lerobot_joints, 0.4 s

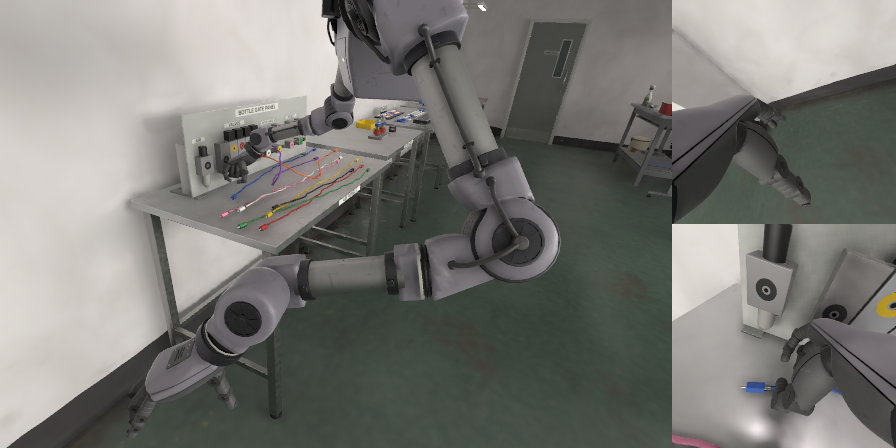R joints -5 42 72 53 -33 21, 431 -575 49, 15 32 -94, 85 -52 -5, 13, tips 16 26 108, 23 65 110, 5 43 74, -11 40 66, -27 38 60. L joints -33 29 112 15 -41 16, 311 392 64, 0 0 -100, -100 0 0, 96, tips 15 12 123, 26 -105 124, 5 -106 125, -16 -106 122, -40 -102 103. Torso joints 643. Base. Camera 143 750 542, -8 -89 -45, -100 6 5
{"right_j1.pos": -5.1, "right_j2.pos": 41.8, "right_j3.pos": 72.1, "right_j4.pos": 52.7, "right_j5.pos": -33.1, "right_j6.pos": 21.0, "right_grip.pos": 13, "right_thumb_x.pos": 15.5, "right_thumb_y.pos": 26.4, "right_thumb_z.pos": 108.4, "right_index_x.pos": 22.5, "right_index_y.pos": 65.0, "right_index_z.pos": 109.6, "right_middle_x.pos": 5.0, "right_middle_y.pos": 43.4, "right_middle_z.pos": 74.3, "right_ring_x.pos": -11.3, "right_ring_y.pos": 40.1, "right_ring_z.pos": 66.2, "right_little_x.pos": -27.0, "right_little_y.pos": 37.5, "right_little_z.pos": 59.6, "left_j1.pos": -33.1, "left_j2.pos": 28.8, "left_j3.pos": 112.1, "left_j4.pos": 14.5, "left_j5.pos": -40.5, "left_j6.pos": 16.3, "left_grip.pos": 100, "left_thumb_x.pos": 15.0, "left_thumb_y.pos": 12.0, "left_thumb_z.pos": 123.1, "left_index_x.pos": 25.9, "left_index_y.pos": -105.4, "left_index_z.pos": 124.4, "left_middle_x.pos": 5.0, "left_middle_y.pos": -106.2, "left_middle_z.pos": 125.3, "left_ring_x.pos": -16.1, "left_ring_y.pos": -106.3, "left_ring_z.pos": 121.7, "left_little_x.pos": -39.7, "left_little_y.pos": -102.0, "left_little_z.pos": 103.2, "t1.pos": 642.7, "forward.pos": 0.0, "left.pos": 0.0, "turn_left.pos": 0.0}

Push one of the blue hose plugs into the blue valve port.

{"right_j1.pos": -3.7, "right_j2.pos": 40.8, "right_j3.pos": 69.4, "right_j4.pos": 56.6, "right_j5.pos": -33.0, "right_j6.pos": 13.9, "right_grip.pos": 11, "right_thumb_x.pos": 15.0, "right_thumb_y.pos": 27.9, "right_thumb_z.pos": 107.8, "right_index_x.pos": 22.3, "right_index_y.pos": 64.4, "right_index_z.pos": 109.6, "right_middle_x.pos": 5.0, "right_middle_y.pos": 43.3, "right_middle_z.pos": 74.4, "right_ring_x.pos": -11.5, "right_ring_y.pos": 40.4, "right_ring_z.pos": 65.9, "right_little_x.pos": -26.9, "right_little_y.pos": 37.4, "right_little_z.pos": 59.3, "left_j1.pos": -33.1, "left_j2.pos": 28.9, "left_j3.pos": 112.1, "left_j4.pos": 14.5, "left_j5.pos": -40.5, "left_j6.pos": 16.3, "left_grip.pos": 100, "left_thumb_x.pos": 15.0, "left_thumb_y.pos": 11.9, "left_thumb_z.pos": 123.1, "left_index_x.pos": 25.9, "left_index_y.pos": -105.4, "left_index_z.pos": 124.4, "left_middle_x.pos": 5.0, "left_middle_y.pos": -106.2, "left_middle_z.pos": 125.3, "left_ring_x.pos": -16.1, "left_ring_y.pos": -106.3, "left_ring_z.pos": 121.7, "left_little_x.pos": -39.7, "left_little_y.pos": -102.0, "left_little_z.pos": 103.2, "t1.pos": 642.6, "forward.pos": -0.1, "left.pos": 0.1, "turn_left.pos": 0.0}
